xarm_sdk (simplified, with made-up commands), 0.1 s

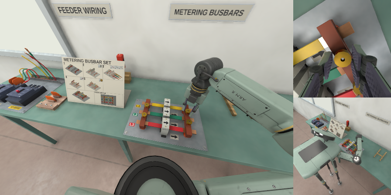R 604 -136 78, 0 0 -100, -47 -88 0, 32. Base. Head 12 45. Camera 236 17 501, 69 15 -71, 21 -98 0
arm.set_servo_cartesian([603.7, -136.1, 78.0, 179.7, -0.1, -28.3])
arm.set_gripper_position(225)
base.move(0.0, 0.0, 0.0)
head.move(12.0, 44.9)

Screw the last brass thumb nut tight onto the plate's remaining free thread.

arm.set_servo_cartesian([603.5, -135.8, 77.9, 179.8, -0.1, 0.6])
